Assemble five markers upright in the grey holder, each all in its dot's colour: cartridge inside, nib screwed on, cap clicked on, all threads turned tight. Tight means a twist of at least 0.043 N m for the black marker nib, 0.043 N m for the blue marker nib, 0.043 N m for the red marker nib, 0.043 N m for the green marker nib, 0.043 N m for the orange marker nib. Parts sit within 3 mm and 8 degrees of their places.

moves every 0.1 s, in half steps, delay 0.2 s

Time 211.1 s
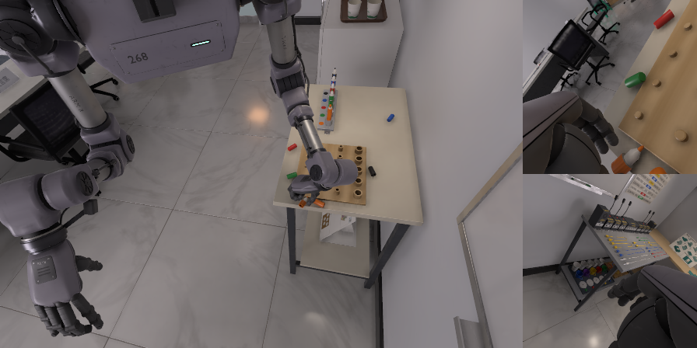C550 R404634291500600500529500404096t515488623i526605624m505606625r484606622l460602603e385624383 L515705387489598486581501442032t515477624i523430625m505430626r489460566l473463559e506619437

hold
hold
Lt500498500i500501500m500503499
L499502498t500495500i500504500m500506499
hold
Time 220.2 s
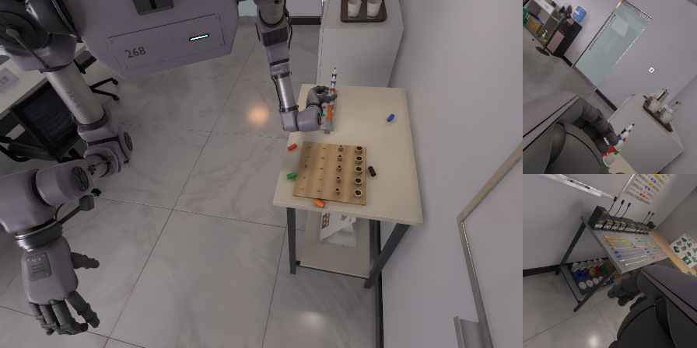C550 R404629291500600500529500404096t515488623i526605624m505606625r484606622l460602603e385618383 L550665487580525555556500417031t515476625i523430625m505430625r489460566l473462559e498590472

R500478500e500470504 L500478500e500476496
hold
hold
hold
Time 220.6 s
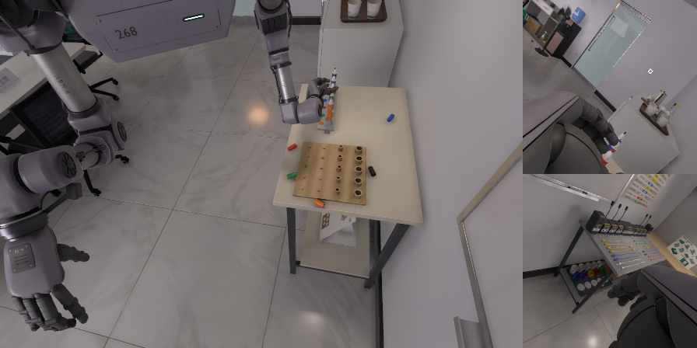C550 R404622291500600500529500404096t515488623i526605624m505606625r484606622l460602603e385612383 L550659487580525555556500417031t515476625i523430625m505430625r489460566l473462559e497585472

hold
hold
B498501503
B494502512
B489503524
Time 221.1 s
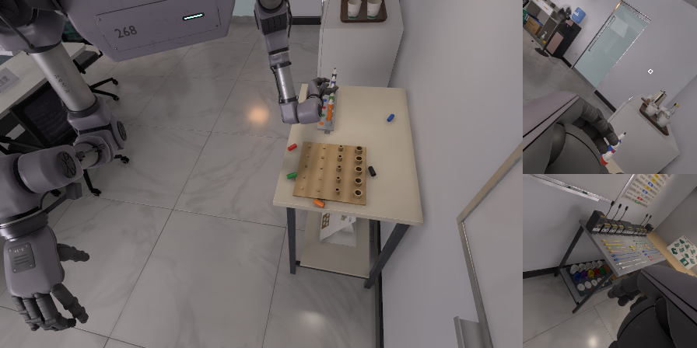C550 R404622291500600500529500404096t515488623i526605624m505606625r484606622l460602603e385612383 L550659487580525555556500417031t515476625i523430625m505430625r489460566l473462559e497585472

B483505536
B477507546
B472508555
B469509564
